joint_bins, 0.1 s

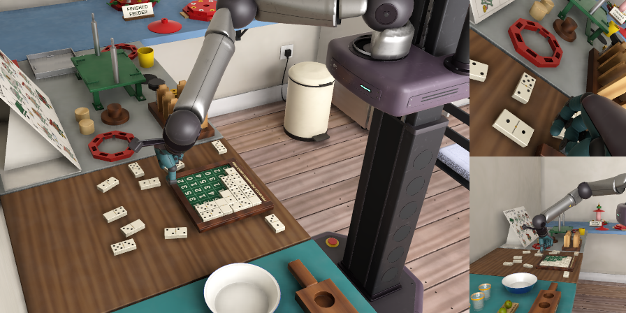R joints 40 97 63 80 63 -91 -38, 563 -129 36, -1 0 -100, -6 -100 0, 24, tips 16 19 107, 17 72 107, 6 44 74, -10 40 66, -21 39 59. Torso joints 812. Base. Camera 910 896 869, -38 -72 -58, -89 45 3

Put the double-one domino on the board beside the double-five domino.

126 130 127 119 128 132 123 50 128 128 128 128 128 128 128 128 128 128 128 128 128 128 128 128 128 128 128
